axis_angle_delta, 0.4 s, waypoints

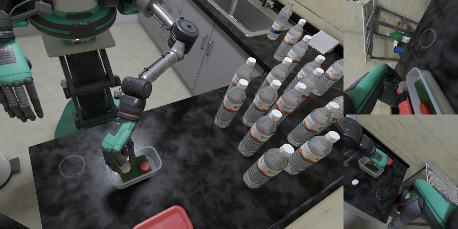R 458 -193 242, 0 0 -100, 100 0 0, 96, tips 15 -12 123, 21 106 124, 4 106 125, -13 107 122, -28 104 102. L 657 -35 101, 57 12 -82, -21 98 -1, 14, tips 15 -27 124, 15 -67 125, 7 -44 65, -10 -42 58, -22 -41 53. Camera 910 -116 689, -48 39 -78, 46 87 15

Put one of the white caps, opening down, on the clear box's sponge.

right position: 0.0 0.0 0.0
left position: 0.2 0.8 -0.1; rotation: 0.30 0.95 -0.04 0.2; gripper: 0.0; thumb: 0.0 -0.5 -0.1; index: 0.0 0.4 -0.1; middle: 0.0 0.0 0.1; ring: 0.0 0.1 0.0; little: 0.0 0.0 0.1
